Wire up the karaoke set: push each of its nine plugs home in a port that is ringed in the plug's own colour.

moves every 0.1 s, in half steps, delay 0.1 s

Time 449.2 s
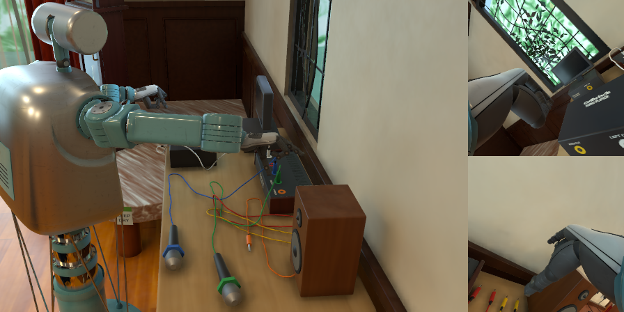C527 R539659554563577488575436485072t515488623i515606624m506543574e494610493 L430667687559574531434567465000t521456580i517453624m506456575e315654665

B528519560
B524517552
B518512538
B509506520
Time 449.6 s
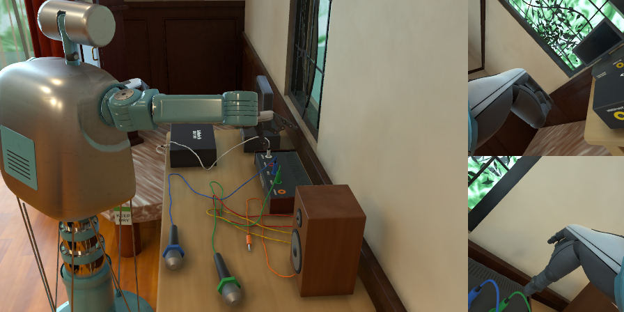C527 R539659597564577498577436498072t515488623i515606624m506543574e505610529 L409668709553574540441567455000t521456580i517453624m506456575e299654668

hold
hold
hold
hold
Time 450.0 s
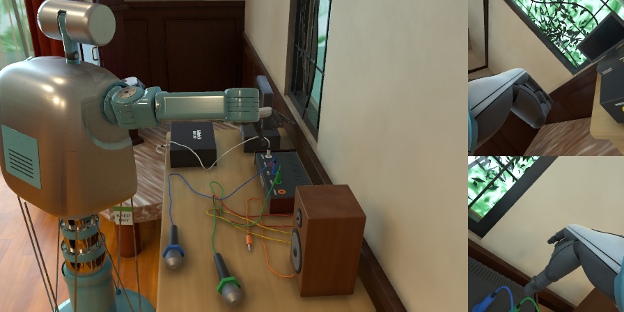C527 R539659600564577499577436499072t515488623i515606624m506543574e507610537 L407667710552574542442567454000t521456580i517453624m506456575e295654668

hold
hold
R501500498500502500500t500503501
R503502486504510502500t500508501i500496501
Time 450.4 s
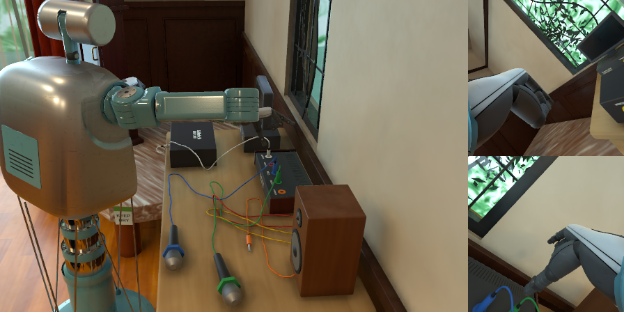C527 R539659601564577499577436500072t515488623i515606624m506543574e507610536 L407668711552574542442567454000t521456580i517453624m506456575e295654668

R506504472509518505500t500510501i500493501
R510508456512530507500t500512500i500489501
R515512447516538509500t500511496i500486496
R517518439519546508500t500511490i500487491
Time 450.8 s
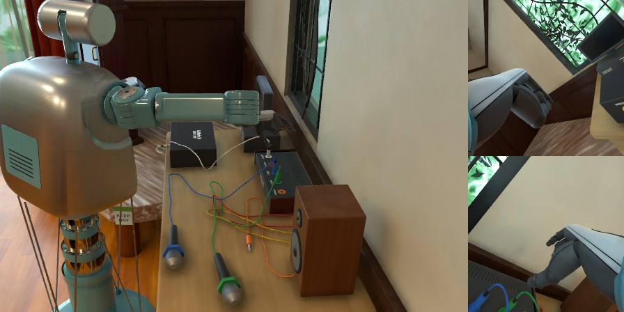C527 R540661594561579495577439483053t515501624i515595625m506543574e507611535 L407668711552574542442567454000t521456580i517453624m506456575e295654668

R519522431520550509500t500512484i500487484
R518526428521552511500t501509487i501489487e498502483
R518530428521552511500t501511491i501490492e497496485
R519530431522552510500t501511497i501490498e497500485
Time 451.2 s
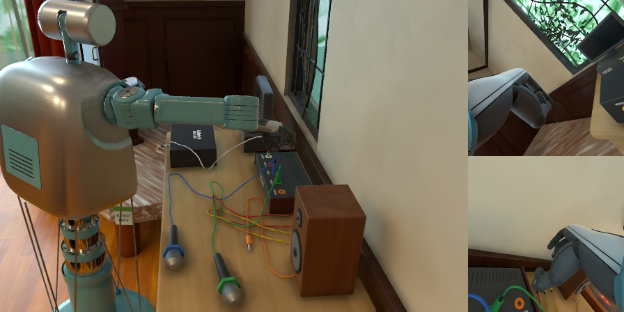C527 R544666579552585487569450448029t516515609i516577609m506543574e506614532 L407668711552574542442567454000t521456580i517453624m506456575e295655668

R519532431522552510500t501507499i501495500
R519534431521550511500t501507500i501495500
R516536432521550511500t500500499i501498499
R517538434521552511500t500504497i501491496m500500498
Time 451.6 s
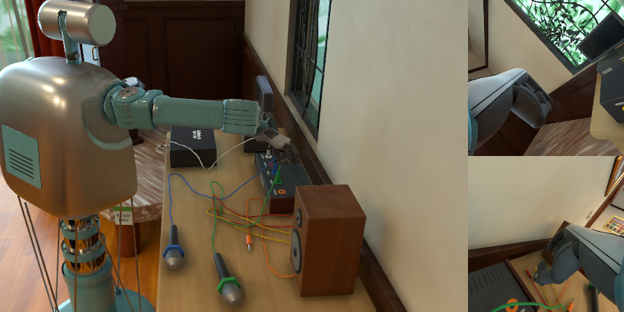C527 R547673565540590484547465419015t517526607i517569608m506543574e505615527 L407668711552574542442567454000t521456580i517453624m506456575e295655668

R517542434522552510500t500498500i500497500m501500500
R518546437522552510500t500502501
R516550441521550511500t500503500i500497500m500501500
R514554444521550511500t501512496i502489495m500500497
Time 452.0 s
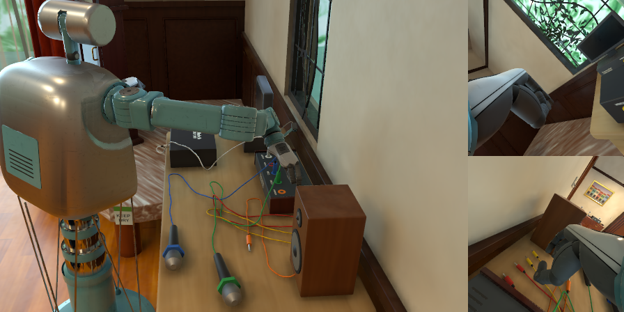C527 R550684550525596487511484402011t517528606i518564607m507543574e504618522 L407668711552574542442567454000t521456580i517453624m506456575e295655668

R513558446522550510500t500501500i500501500m499500500
R513564450522550510500i499505502
R512568457520544509500m500500502
R510570465512528507500e504514518
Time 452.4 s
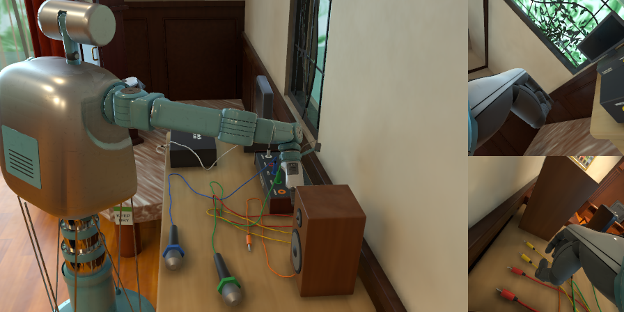C527 R553697540515599495477498403009t517529606i518564607m506543574e504621523 L407668711552574542442567454000t521456580i517453624m506456575e295655668

R507568470
R505556478
R501544485
R502524492
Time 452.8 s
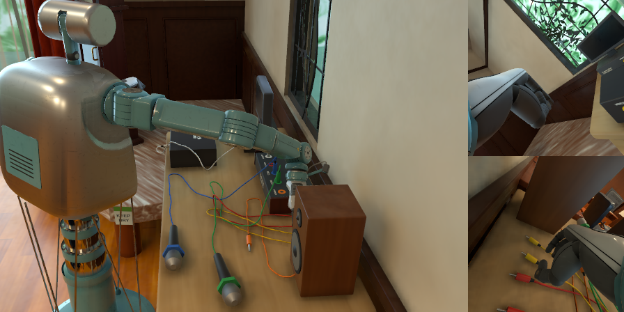C527 R553708535513599496472500404010t517529606i518565607m506543574e504623526 L407668711552574542442567454000t521456580i517453624m506456575e295655668

hold
hold
hold
R507510499
R516520500501498498500
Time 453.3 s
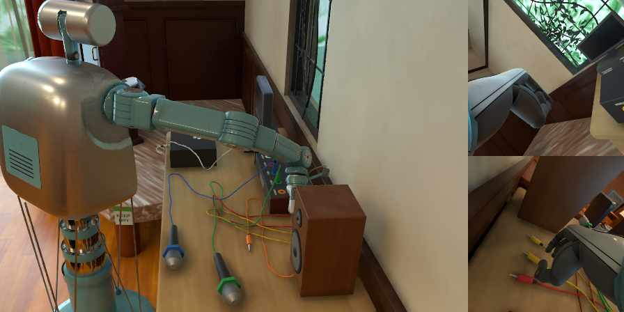C527 R554711534513599496472500404010t517529606i518565607m506543574e505625527 L407668711552574542442567454000t521456580i517453624m506456575e295655668

R516528500
R510530499t500503500i500498500
R505526498t500505500i500495500
R503518499
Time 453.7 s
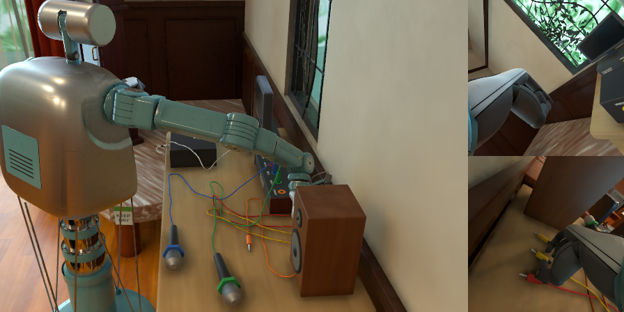C527 R557716534514599497473501404009t517530606i518564608m506543574e505628531 L407668711552574542442567454000t521456580i517453624m506456575e295655668

Ri501495500
Rt500501501i501495500
Ri501495500
Rt501499499i500498499
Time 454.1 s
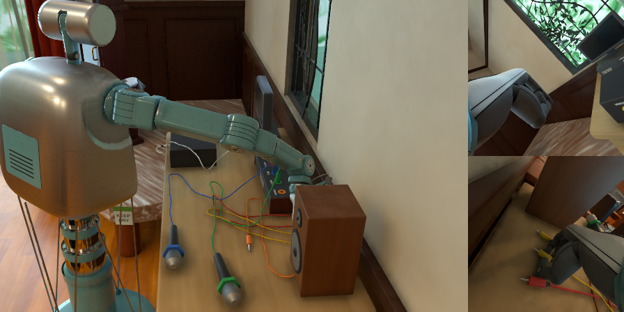C527 R557718534514599497473501404002t517534606i519559608m506543574e505629532 L407668711552574542442567454000t521456580i517453624m506456575e295655668

Rt501505496i501494496m500500497
Rt501511493i502490493
Rt501512494i502490494m500500497
Rt501513494i502488494m500500497
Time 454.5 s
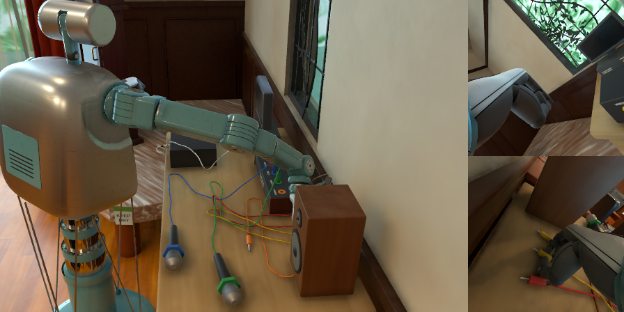C527 R557718534514599497473501404000t518535605i519557606m506543571e505629532 L407668711552574542442567454000t521456580i517453624m506456575e295655668

Rm500500497
R500500500m500500497
R500498500t502515492i502486492m500500497
R498480499t503517490i503484490m500500497
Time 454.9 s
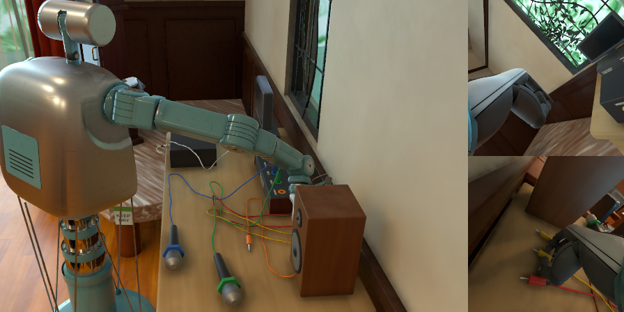C527 R557718534514599497473501404000t518536605i520556607m506543568e505629532 L407668711552574542442567454000t521456580i517453624m506456575e295655668

R496458500m500500497
R491436500503496499500t503518489i504483489m500500497
R486420501506490501500m500501498
R480406503513482500500
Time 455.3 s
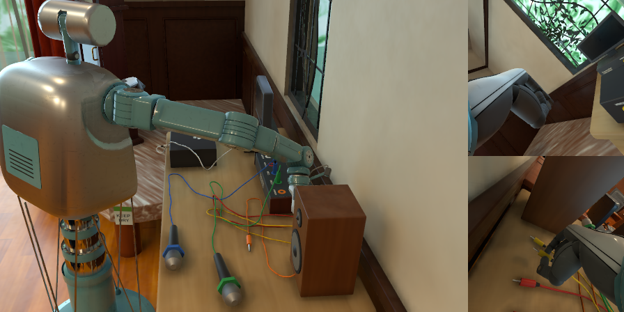C527 R555705535514599499476503403000t518536605i519556607m506544564e504623522 L407668711552574542442567454000t521456580i517453624m506456575e295655668

R471400507520476502500
R459402512522474501500
R449410518522472501500
R436424529520472502500
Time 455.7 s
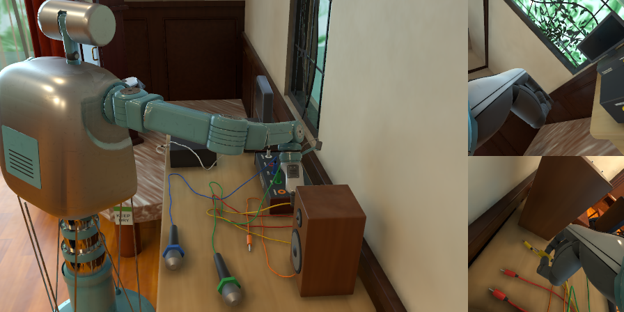C527 R547685538513598516494517402000t518536605i519556607m506544563e495618503 L407668711552574542442567454000t521456580i517453624m506456575e295655668

R426438540520472502500
R427456559521474502500
R433470573521474502500e489508487 Le500498500
R444482588521472502500
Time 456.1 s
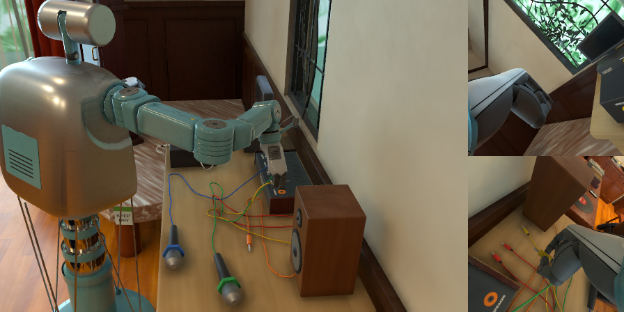C527 R534676547509595530511529405000t518536605i519556607m506544563e490618496 L407668711552574542442567454000t521456580i517453624m506456575e295655668

R450488593524472502500
R454492598524472502500
R460494599522474501500
R462496600521474502500
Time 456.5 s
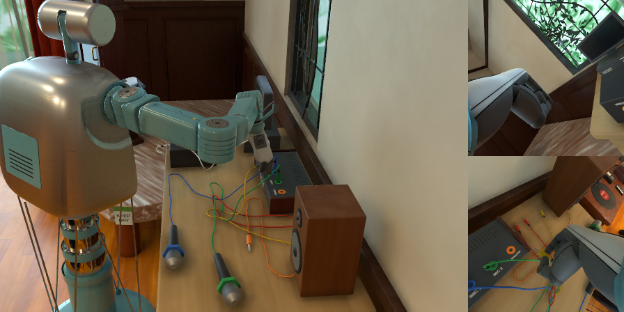C527 R524673567501589546529544415000t518536605i519556607m506544563e491618498 L407668711552574542442567454000t521456580i517453624m506456575e295654668

R465498602521472502500
R467498603522472501500
R469500599522474501500
R474500590518478501500
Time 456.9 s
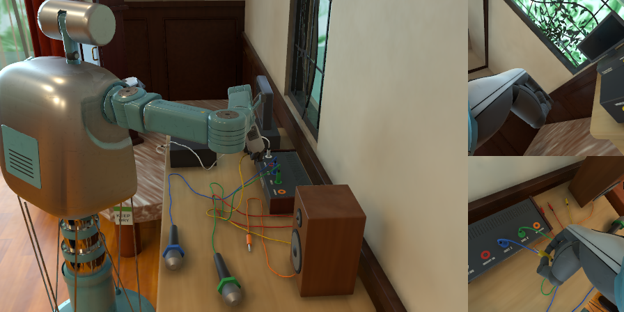C527 R516672589490581558544556430000t518536605i519556607m506544563e497616507 L407668711552574542442567454000t521456580i517453624m506456575e295654668

R479500577513484500500
R485500558509492500500
R489502542
R495500522e508492523
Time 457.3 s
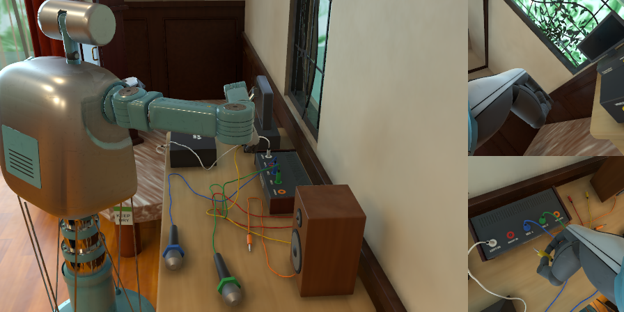C527 R512672604484576563550562439000t518536605i519556607m506544563e502615517 L407668711552574542442567454000t521456580i517453624m506456575e295654668

R498500508e503492511
hold
hold
hold
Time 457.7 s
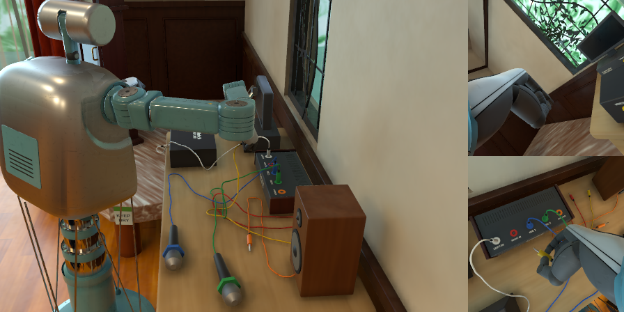C527 R511672606484576563550562439000t518536605i519556607m506544563e503614520 L407668711552574542442567454000t521456580i517453624m506456575e295654668

hold
hold
R501500498
hold
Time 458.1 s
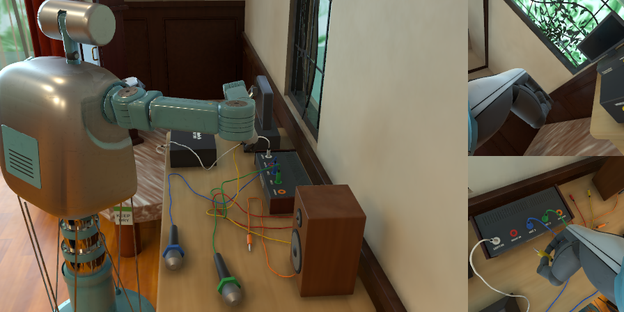C527 R511672606484576564550562439000t518536605i519556607m506544563e503614520 L407668711552574542442567454000t521456580i517453624m506456575e295654668

hold
hold
B501502497
B505509490
B510519479
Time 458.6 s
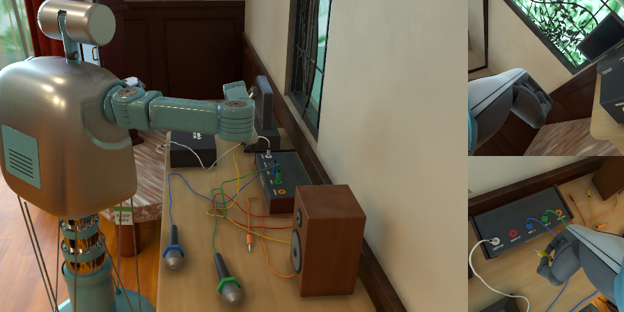C527 R511672605485575564549562439000t518536605i519556607m506544563e502614519 L408667711553574541441567454000t521456580i517453624m506456575e296654670

B516529468
B522537458
R499500502 B527544450
B530549443
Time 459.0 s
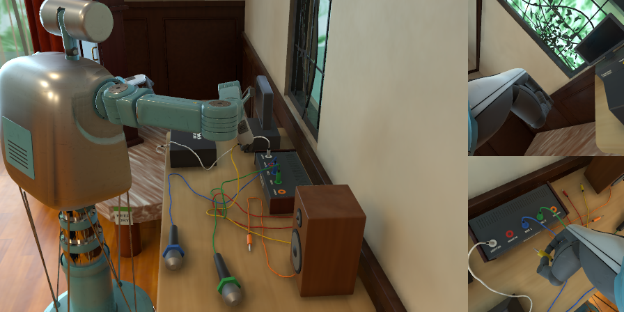C527 R508672605491575565543562434000t518536605i519556607m506544563e493614520 L416667721557574536437567460000t521456580i517453624m506456575e300654687

B532553439
B534556436
R500500500t503518490m500501499 B535557435
B534555436
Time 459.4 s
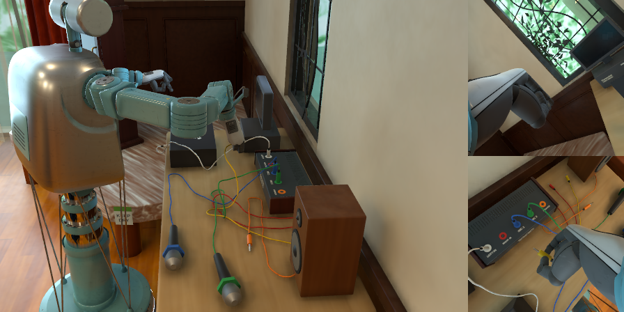C527 R503672605505575565528562426000t518536605i519556607m506545563e467614526 L438668738563574523430567475000t521456580i517453624m506456575e318654733

B532552440
B529547445
B525541452
B521534460
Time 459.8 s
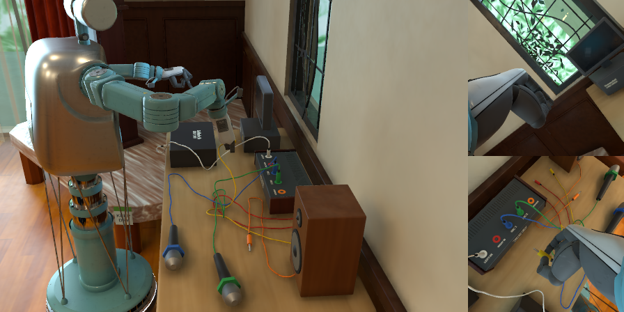C527 R499672606515576564516562423000t518536605i519556607m506545562e454614532 L455668747566574513427567485000t521456580i517453624m506456575e334654757

B515526470
B509517481
B504507492
hold
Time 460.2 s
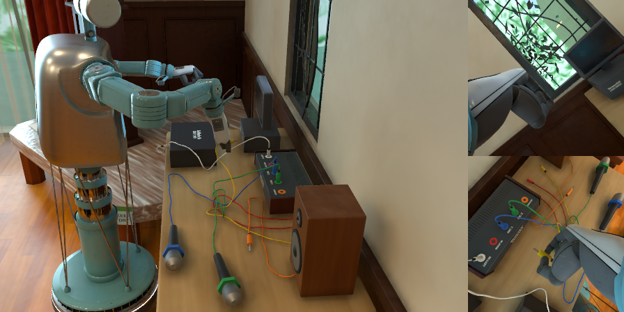C527 R497672606520576562510562422000t518536605i519556607m506545562e445614537 L465668751567574507426567491000t521456580i517453624m506456575e347654773

hold
hold
hold
hold
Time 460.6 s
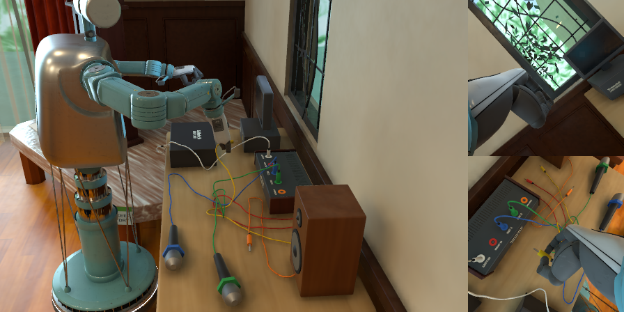C527 R497672606520576562510562422000t518536605i519556607m506545562e445614537 L465668750567574508426567491000t521456580i517453624m506456575e348654773

hold
R500500521 L517500486504508505500
R500500543 L533502472508516507500
R502502567 L552506458512524511500
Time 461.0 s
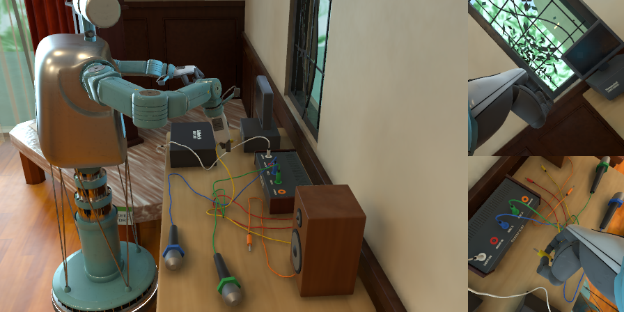C527 R497672610520576562510562422000t518536605i519556607m506545562e447613540 L468668748565576506424565497000t521456580i517453624m506456575e352654774

R503502579 L560510448513528514500
R500500572 L554510454514526512500
R499500556 L542510464510522510500
R499500547 L535508469509520509500
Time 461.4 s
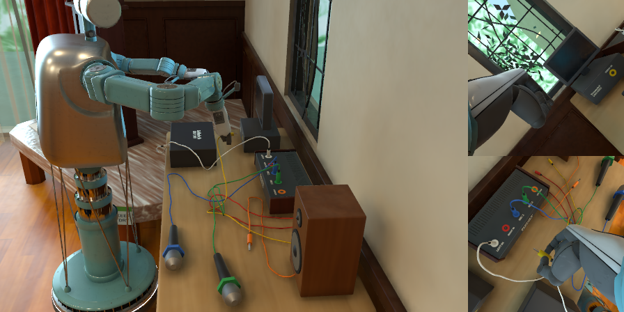C527 R498672623520576562510561422000t518536605i519556607m506545562e455612548 L478670739560580503421559515000t521456580i517453624m506456575e363652774

R499500547500498500500e527510538 L534508471508518507500
R500500550e526552537 L538510468508518507500
R502502556e524592545 L542512464510520510500
R502504560e522598555 L547512459512522511500
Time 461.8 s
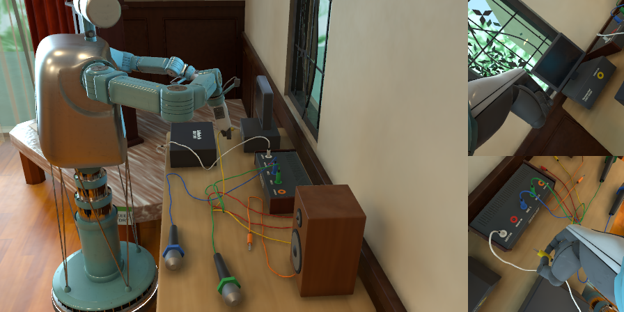C527 R498673635519576562511561422000t518536605i519556607m506545562e463622558 L486672731554584500420552531000t521456580i517453624m506456575e377647773

R503502563e519582565 L548514458512524511500
R501504578e519574583 L556522451513530514500
R500506598e519568604 L570528438516536517500
R500510609e517554616 L579538434519540519500
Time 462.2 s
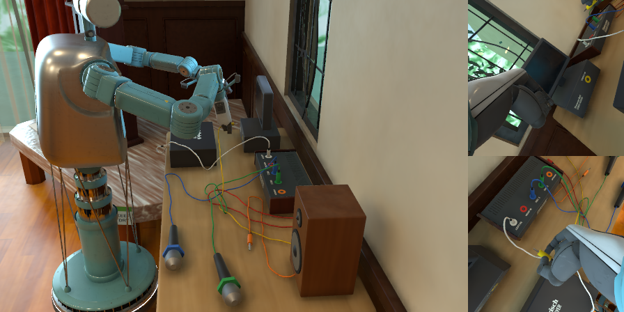C527 R498673651519576562510561422000t518536605i519556607m506545562e467638575 L498677720546589498425539553000t521456580i517453624m506456575e395638768

R503512613e511536615 L581546435522540519500
R501516612e505520609 L567548443516530513500
R497522610 L550552450508518507500
R499538604 L534550466
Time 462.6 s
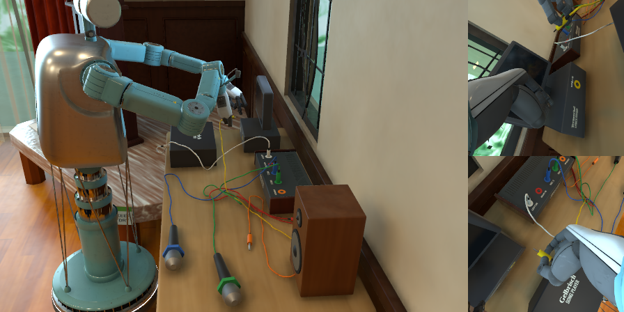C527 R498676671519576562510561422000t518536605i519556607m506545562e468643593 L511686709537593500434526571000t521456580i517453624m506456575e411634754

R500556593 L523540478
R497578569 L513526489
R497594544
R498598521e481532519 L500502500500500500500
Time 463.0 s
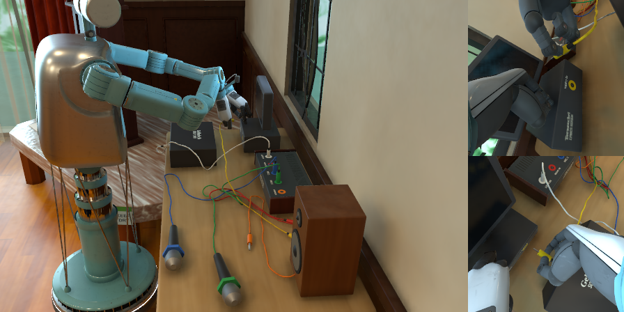C527 R498689689519576562510561422000t518536605i519556607m506545562e466646611 L515693705536593500435525572000t521456580i517453624m506456575e416640743

R499588511
R502570505502500501500
R502552501
R500530500
